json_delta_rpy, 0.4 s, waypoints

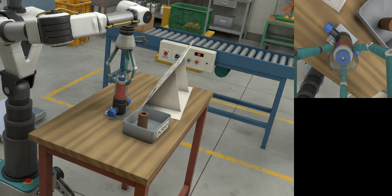R 484 107 161, 0 0 -100, 24 -97 0, 51, tips 0 -31 198, 27 16 199, -27 18 199. Camera 1107 -1084 704, -35 84 -41, 89 43 12

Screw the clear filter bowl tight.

{"arm": {"position": {"x": 0.2, "y": -0.1, "z": -0.1}, "rotation": {"roll": -0.1, "pitch": -0.1, "yaw": -54.3}, "grip": 0.21, "thumb": {"thumb_x": 0.0, "thumb_y": 32.0, "thumb_z": -10.0}, "index": {"index_x": -39.5, "index_y": -23.2, "index_z": -16.6}, "middle": {"middle_x": 39.7, "middle_y": -26.3, "middle_z": -17.5}}}
